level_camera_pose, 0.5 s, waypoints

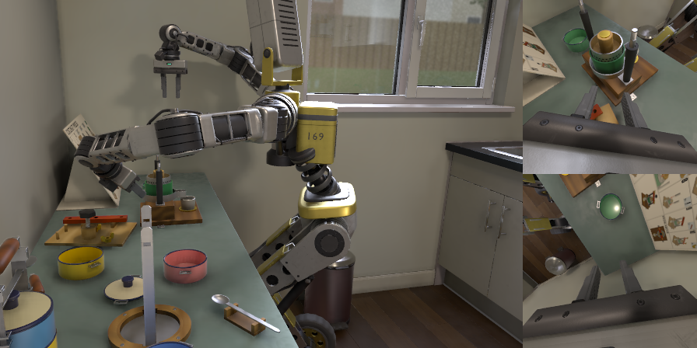R -319 122 1594, 0 100 0, -100 0 2, 36. L -340 351 1164, 26 65 72, 81 26 -52, 44. Base. Camera 465, 1 25 97, 100 -3 0
R420531649500600500400500502036 L415588541526565572581526448044 B500500500

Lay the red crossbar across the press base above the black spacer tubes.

L401593541521592534548520414044
